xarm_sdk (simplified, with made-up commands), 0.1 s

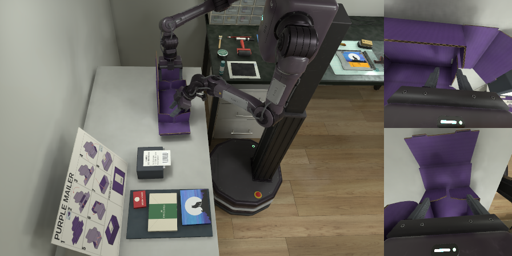R 506 -133 81, -3 15 -99, -99 -16 1, 92. L 477 79 67, 54 9 -84, -16 99 0, 43. Base. Camera 393 1023 1157, -1 -61 -79, -100 -5 5
right.set_servo_cartesian([505.9, -133.2, 81.0, 179.6, 8.6, -80.6])
right.set_gripper_position(711)
left.set_servo_cartesian([476.9, 79.0, 67.3, 179.8, 32.9, -170.9])
left.set_gripper_position(329)
base.move(0.0, 0.0, 0.0)

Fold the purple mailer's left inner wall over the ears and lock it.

right.set_servo_cartesian([502.4, -135.3, 70.8, 180.0, 8.1, -80.3])
right.set_gripper_position(721)
left.set_servo_cartesian([474.8, 93.4, 38.0, 170.4, 31.4, -175.4])
left.set_gripper_position(348)
base.move(0.0, -0.1, 0.0)
